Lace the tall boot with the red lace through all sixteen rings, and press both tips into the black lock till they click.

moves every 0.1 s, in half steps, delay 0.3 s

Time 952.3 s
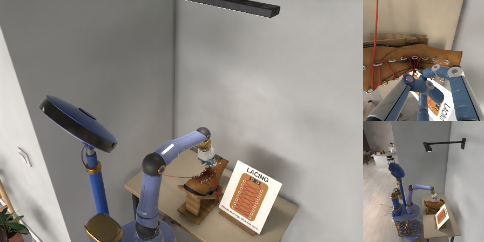C536 R540783545517596520595478521013t500527598i508503633m492503633e476717472

R491508511507562514500
R491508511505562513500
R487510514497554503500
R485514515487544490500
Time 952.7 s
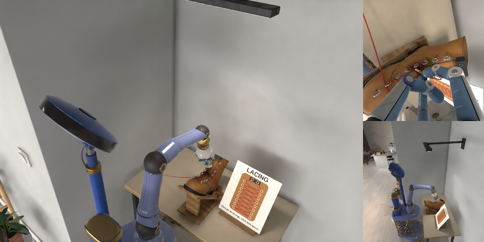C536 R538785548515597517597488481013t500526598i508503633m492503633e477717476

R478520521475534473500
R475524522463524461500
R477528522456518456500
R480532520454516455500
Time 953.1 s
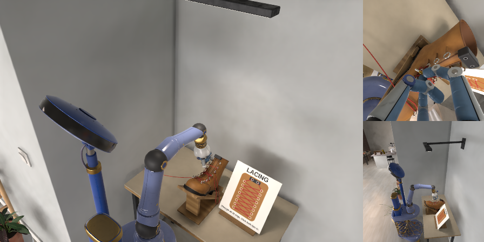C536 R535787550521598505584484447013t500527598i508503633m492503633e476719482

R485536513452514455500
R489540510452514456500e467562608
R492542507451512458500
R497542503454512462500
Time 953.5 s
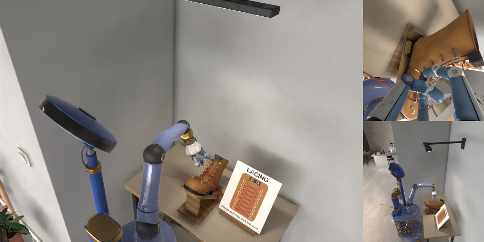C536 R532793553548583472565445448013t500527598i508503633m492503633e472726500

R505546498461510465500
R511548494467508470500
R513546491473508472500
R515540487478506477500
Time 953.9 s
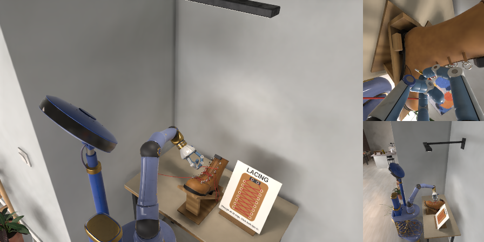C536 R531801554563552443540415467013t500527598i508503633m492503633e466741520

R513530486486504487500
R512518488
R508508493
R503502497500500500500
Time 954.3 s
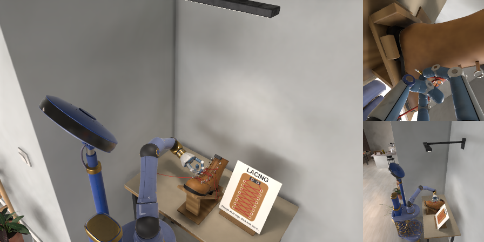C536 R534810551567528432522404482013t500527598i508503633m492503633e465753529

R500500500
hold
hold
hold
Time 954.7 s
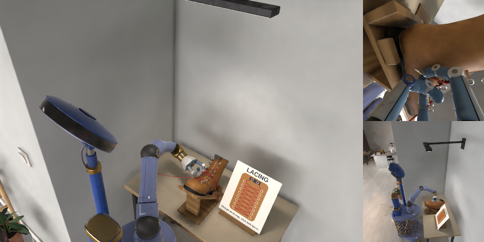C536 R535812550567527431521404483013t500526598i508503633m492503633e465753529

hold
hold
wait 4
Rt500501501i498500499m503500498
Rt500501500i499500500m501500500
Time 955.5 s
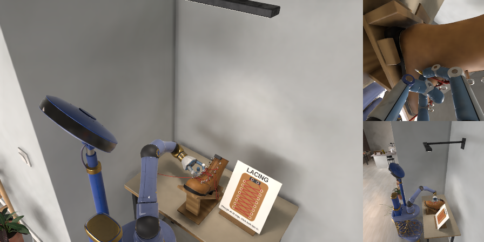C536 R535812550567527431521404483013t500526598i508503633m492503633e465753529

Rt500499500i501501500m499501500
Rt500498502i502501500m498501500
Rt500497502i503501500m498501500
Rt500493506i503502500m497502500
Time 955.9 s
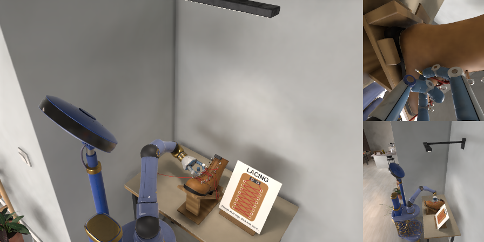C536 R535812550567527431521404483014t500527598i508503633m491504633e465753529

Rt500476521i507505500m493505500
Rt500472524i508506499m492506499
Rt500472521i505504499m495504499
Rt500480514i501501500m499501500
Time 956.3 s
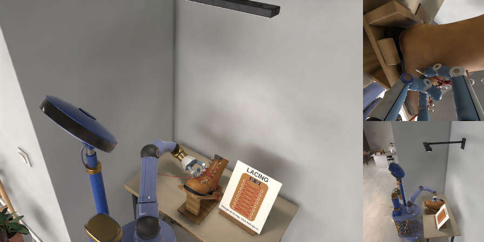C536 R535812550567527431521404483013t500518606i511505633m488506633e465753529

Rt500486508i499500500
Rt500491505
hold
Rm501500500
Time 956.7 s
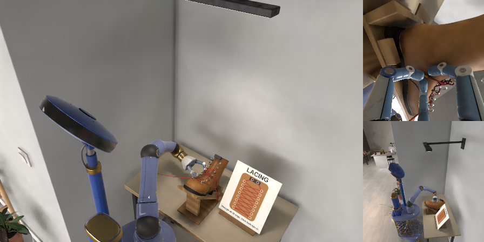C536 R535812550567527431521404483017t500486631i516509633m484509633e465753529

R500498500t500499501
R497498503
R496498505499500497500
R493498506494502493500
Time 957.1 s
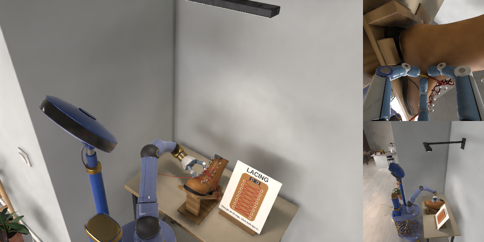C536 R535812550567527431521404483019t500483632i516509633m485509633e465753529

R492498507492504490500
R494498508490504489500
R495500506490504489500
R495500506492502490500
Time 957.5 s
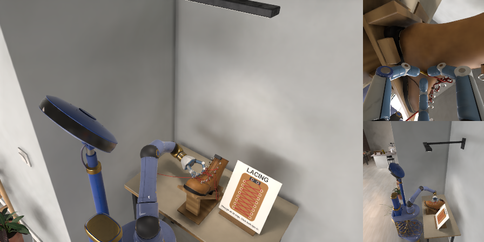C536 R533811552567520429516402487019t500483633i516509633m485509633e464756531

R496498505493502492500
R497498501
hold
R500500500
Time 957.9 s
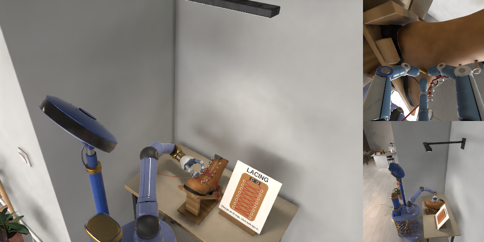C536 R532811553567513427510401492019t500483633i516509633m485509633e464762534

hold
hold
Rt500505502
Rt500504504
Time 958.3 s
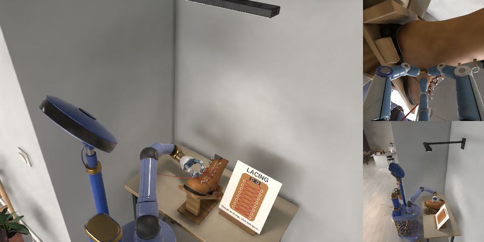C536 R532811553567512426509401493019t500483633i516509633m485509633e464762535

Rt500507499
Rt500510495
Rt500510495
Rt500510495
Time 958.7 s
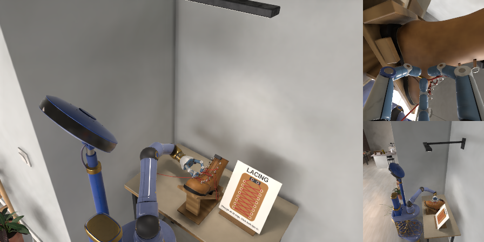C536 R532811553567512426509401493016t500487635i516509633m485509633e464762535

Rt500509494
Rt500509494
Rt500509493
Rt500509493
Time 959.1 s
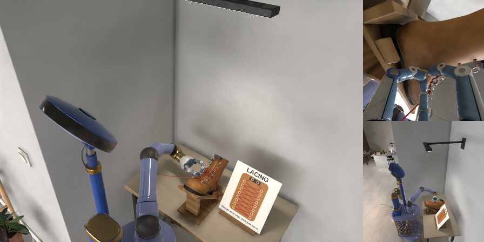C536 R532811553567512426509401493008t500501627i516509633m485509633e464762535

Rt500508493
Rt500508492
Rt500508492
Rt500507492
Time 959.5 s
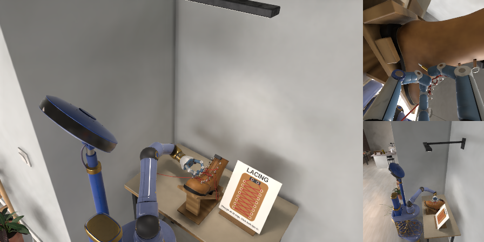C536 R532811553567512426509401493015t500511620i516509633m485509633e464762534

Rt500507491
R503498499t500506491
R511498496t500506491
R517498492t500505492
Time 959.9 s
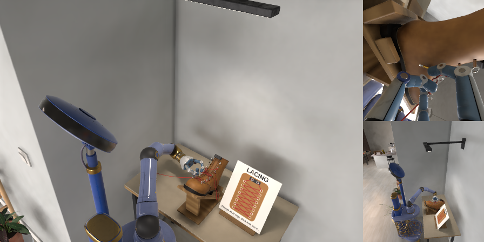C536 R532811553567512426509401493021t500520610i516509633m485509633e464762535

R518498490
R510500492t500502497
R505500494
Rt500501500
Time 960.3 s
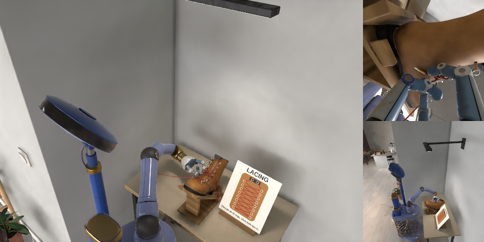C536 R535810551567512426509401493025t500526600i516509633m485509633e465761534

R500500500t500501501
hold
Rt500499498
Rt500499499
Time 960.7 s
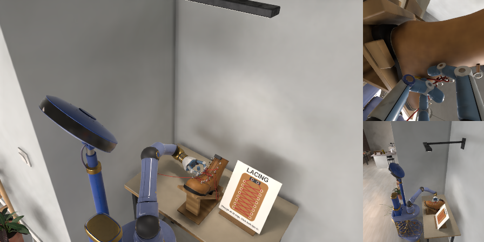C536 R536810551567512426509401493026t500527599i516509633m485509633e465761534

R503500499t500499499
R503500497t500500499
Rt500500499
R500500500t500501500
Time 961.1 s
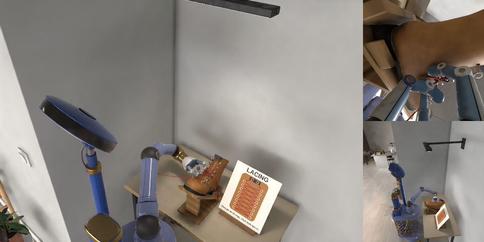C536 R536810551567512426509401493025t500527598i516509633m485509632e465761534

R500500500t500500501
Rt500500502
Rt500500502
hold
